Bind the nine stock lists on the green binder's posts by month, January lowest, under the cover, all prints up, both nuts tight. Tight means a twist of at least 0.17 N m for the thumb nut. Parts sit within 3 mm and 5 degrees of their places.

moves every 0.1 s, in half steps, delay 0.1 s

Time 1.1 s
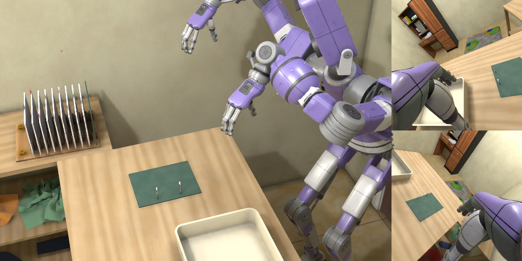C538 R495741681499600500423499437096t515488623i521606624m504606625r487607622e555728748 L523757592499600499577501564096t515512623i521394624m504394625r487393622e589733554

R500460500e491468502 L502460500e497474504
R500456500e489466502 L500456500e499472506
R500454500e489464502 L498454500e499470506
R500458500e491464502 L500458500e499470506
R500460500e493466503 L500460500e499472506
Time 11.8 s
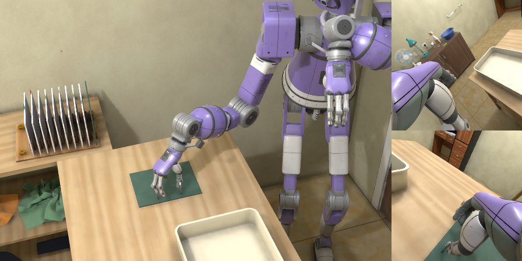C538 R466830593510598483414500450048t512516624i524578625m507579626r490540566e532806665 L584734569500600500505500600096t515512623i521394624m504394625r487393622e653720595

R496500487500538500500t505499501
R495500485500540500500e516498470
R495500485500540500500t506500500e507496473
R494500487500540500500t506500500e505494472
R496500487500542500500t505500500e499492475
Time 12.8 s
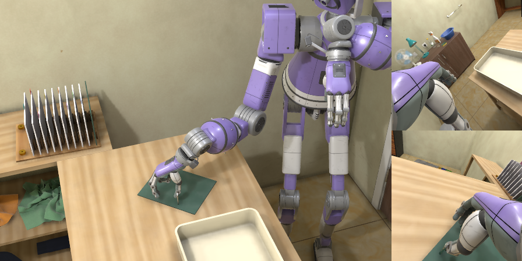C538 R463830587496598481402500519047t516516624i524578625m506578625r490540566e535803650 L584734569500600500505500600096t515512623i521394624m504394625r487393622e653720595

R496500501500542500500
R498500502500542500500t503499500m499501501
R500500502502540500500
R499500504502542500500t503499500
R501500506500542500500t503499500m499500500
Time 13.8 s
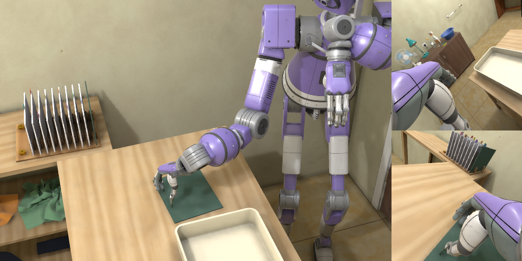C538 R463830591484598488440500580048t515515624i524578625m506578625r490540566e536793632 L584734569500600500505500600096t515512623i521394624m504394625r487393622e653720595

R506500509502528498500t503499501
R503500507
R501500504500496500500
R502500502500486500500
R500500500500486500500t501500500m500500499
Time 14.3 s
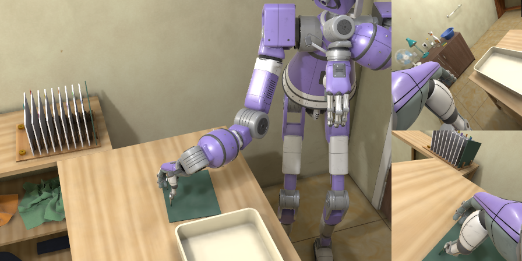C538 R464830592483598490446499584049t518515625i524578625m505578625r490540566e536793631 L584734569500600500505500600096t515512623i521394624m504394625r487393622e653720595

R500500500500492500500m501500500
Rt498500500
Rt497501500
hold
R500488500
R500468500t500501500i500499500m500499500e492498500
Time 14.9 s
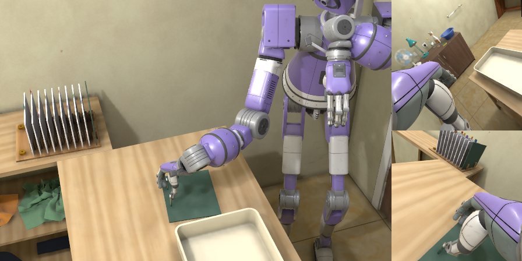C538 R464830592484598489443499582048t515515625i524578625m506578625r490540566e536794632 L584734569500600500505500600096t515512623i521394624m504394625r487393622e653720595

R498454500t500507500i500494500m500494500
R498452502500498500500t500512500i500488500m500488500
R490460510500494500500t500513500i500488500m500488500
R479476523500486500500t500503499i500499500m500499500
R461480544502478500500t501514496i499493498m500493498r500500498e496514524
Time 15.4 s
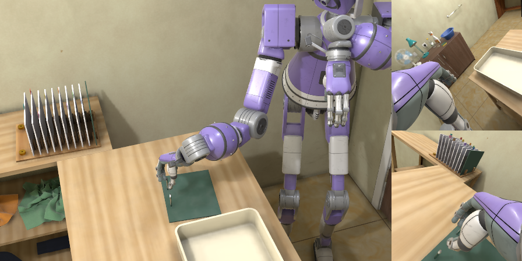C538 R462819593484598489441499581025t515527625i524567626m506567625r490540566e534794633 L584734569500600500505500600096t515512623i521394624m504394625r487393622e653720595

R445476563504472501500t500503500i500496500m500496500r500499500e489518535
R434472579506470503500t501511497i499493499m500493498r500500499
R431472585509470506500t502523491i499488496m499489495r500500498
R431472587511472508500t499497501i500500501m500500501r500500501
R433472587511474508500t500502500i500498500m500498500r500500499
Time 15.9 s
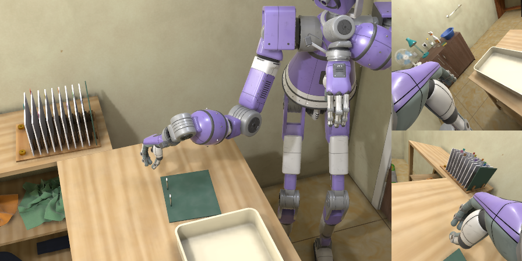C538 R447813612484598490422494563000t516545619i523557623m506557622r490540564e527798646 L584734569500600500505500600096t515512623i521394624m504394625r487393622e653720595

R435474587509474508500t499485505i501505502m501506503r500500502
R435474587508474510500
R434474591510474510500
R434474591510476510500
R436476592508476512500i500501500e469494578
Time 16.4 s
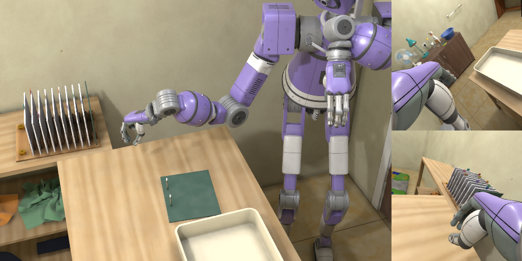C538 R429806635479597494411483541016t515531624i524562625m507563625r490540566e517799664 L584734569500600500505500600096t515512623i521394624m504394625r487393622e653720595

R436476592508476512500
R438476592508476512500
R438476592508476514500
R440478592508476514500e479482577
R437478594507476516500e480474586
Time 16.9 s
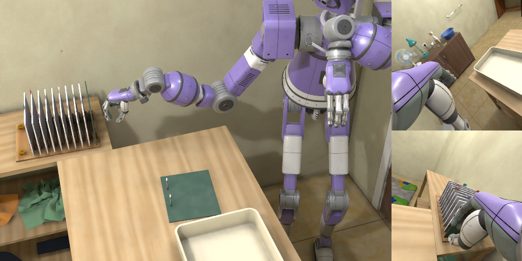C538 R412799659469595495406471519017t515531624i524563625m507563625r490540566e510795684 L584734569500600500505500600096t515512623i521394624m504394625r487393622e653720595

R440478592507476516500
R439480594505476515500
R441482597505474515500
R441482595505474517500
R444486593504476519500
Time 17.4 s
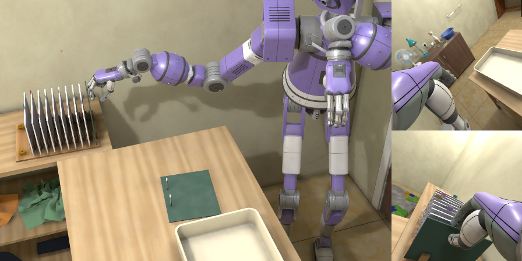C538 R395794684458591492409458495017t515531624i524563625m507563625r490540566e505785703 L584734569500600500505500600096t515512623i521394624m504394625r487393622e653720595

R448490592502476521500
R459494578503480519500
R470500560503488517500
R483504533502494513500
R493504513
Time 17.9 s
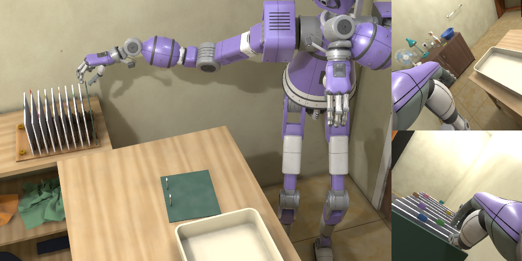C538 R383791703446583486419444479017t515531624i524563625m507563625r490540566e501775712 L584734569500600500505500600096t515512623i521394624m504394625r487393622e653720595

R500502502
hold
hold
R500510498
R500524498
R502534500
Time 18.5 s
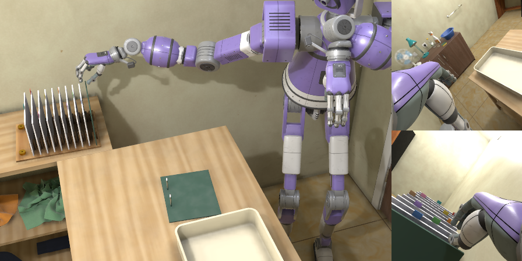C538 R383793704445582486420443479017t515531624i524563625m507563625r490540566e501775711 L584734569500600500505500600096t515512623i521394624m504394625r487393622e653720595

R502538500
R500538500
R500534498
R500524498
hold
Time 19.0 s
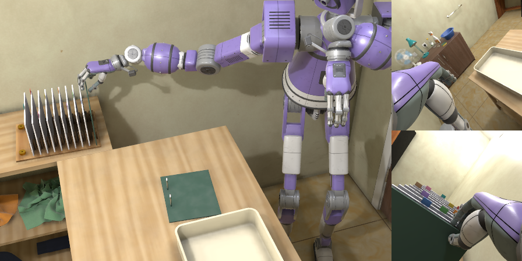C538 R383802704445582486420443479017t515531624i524563625m507563625r490540566e501777709 L584734569500600500505500600096t515512623i521394624m504394625r487393622e653720595

R500502500
hold
Rt500505500i500496500m500496500
hold
Ri500496500m500495500
Rt500504500i500496500m500495500
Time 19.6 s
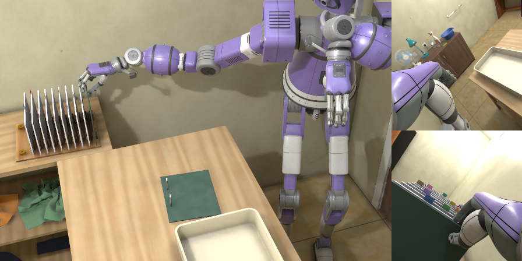C538 R383803704445582486420443479010t515535624i524560625m507560625r490540566e501777709 L584734569500600500505500600096t515512623i521394624m504394625r487393622e653720595

Rt500504500i500496500m500495500
Rt500504500i500495500m500495500
Rt500501500i500499500m500499500
Rt501514495i498494498m499494497r500500498
Rt503526488i497489494m499489493r500500497
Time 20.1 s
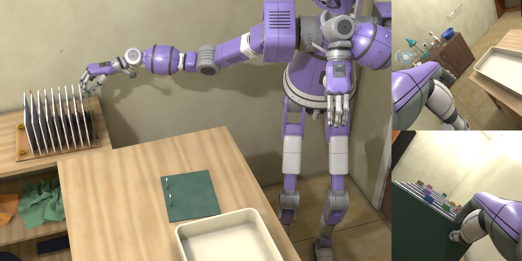C538 R383803704445582486420443479004t515537625i524556626m507556626r490540566e501777709 L584734569500600500505500600096t515512623i521394624m504394625r487393622e653720595

Rt504533483i497484493m498485491
R507500493500504500500t504530484r500500497
R522498482500510500500t504530485m500484491r500500497
R534498470500516502500m504484491
R542500463500518502500r500500497
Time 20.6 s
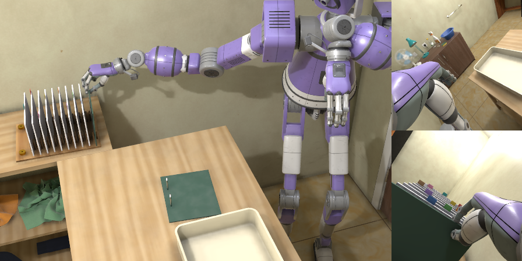C538 R387803701445583490419444484000t513540623i525554625m502555625r490540561e506783709 L584734569500600500505500600096t515512623i521394624m504394625r487393622e653720595

R546500462500520500500
R548500462500520500500t505528486i495484493r500501497
R548500462500520502500
R546500462500518502500
R548500462500518500500r500501498
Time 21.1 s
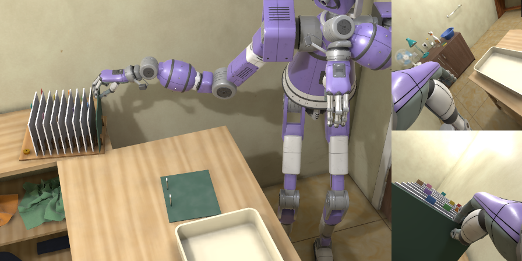C538 R398803692443582500418443499000t514541623i523555625m506555625r490541558e517798694 L584734569500600500505500600096t515512623i521394624m504394625r487393622e653720595

R548500462500520500500
R548500462500520500500
R546500462500518500500
R548500462500516500500
R548500462500516500500
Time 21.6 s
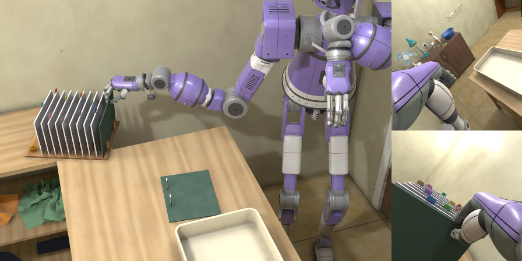C538 R410803683444582509419443513000t514541623i523555625m506555625r490542556e527805675 L584734569500600500505500600096t515512623i521394624m504394625r487393622e653720595

R546500462500516500500
R546500462500516500500
R546500462500516500500
R548500462500514500500
R546500464500512500500
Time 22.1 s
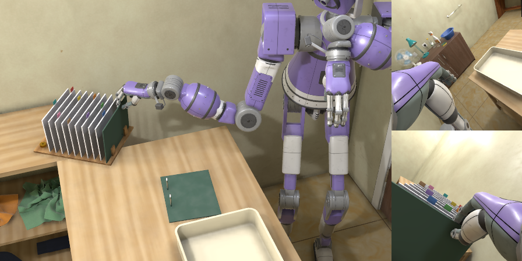C538 R422803674446582517422443525000t515541623i523556625m506555625r490542556e537806657 L584734569500600500505500600096t515512623i521394624m504394625r487393622e653720595

R539500469500510500500
R527500477500508500500
hold
R505500495
hold
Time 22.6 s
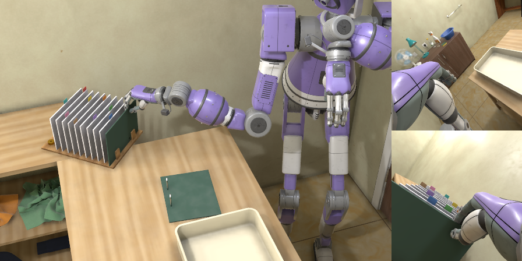C538 R428803670447582520423443530000t515541623i523556625m506555625r490542556e542805649 L584734569500600500505500600096t515512623i521394624m504394625r487393622e653720595

hold
hold
hold
hold
R511500486502508502500
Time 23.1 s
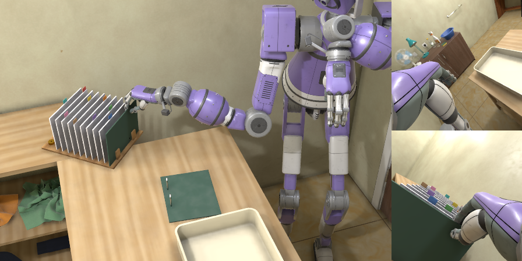C538 R428803670447583520423444529000t515541623i523556625m506555625r490542556e542805649 L584734569500600500505500600096t515512623i521394624m504394625r487393622e653720595

R520502469503516505500
R529502453503520507500
R535502444503522507500
R536500440503520505500e536474450
R534500441502518502500e525494484
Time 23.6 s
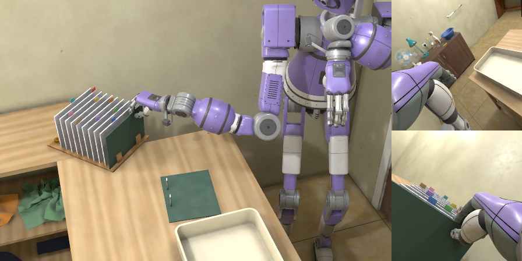C538 R435803660448580531431440541000t515541623i523556625m506555625r490542556e550798633 L584734569500600500505500600096t515512623i521394624m504394625r487393622e653720595

R533500445502518500500t505527487i497482491r500501500e517508509
R533500445500516500500e509510516
R533500445500516502500e503510517
R535500444502516502500e497510516
R535500444502514500500e497504507
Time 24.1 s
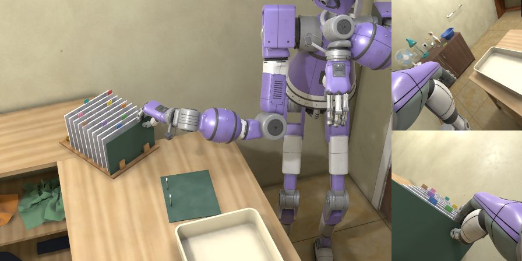C538 R443803647454580539439440551000t515541623i523557625m506555625r490543556e552800636 L584734569500600500505500600096t515512623i521394624m504394625r487393622e653720595

R535498444500514500500e494500501
R535498446500514500500e493496495
R535500444502514500500e497490485
R535498446502512502500
R532498449500510502500t503520491i498485494m499487493
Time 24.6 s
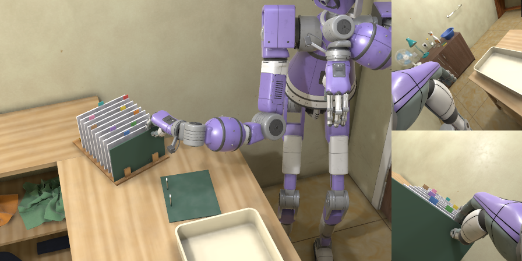C538 R452803634459580545446439558000t516541623i523557625m506555625r490543556e551798634 L584734569500600500505500600096t515512623i521394624m504394625r487393622e653720595

R523498464t501507498i499495499m500495498
R512500482500502500500t500499500i499500500m500501500
Rt499499500i499501500
R500498498t499498500i499500499m499501499
R500496498t500497500i500501499m500501499
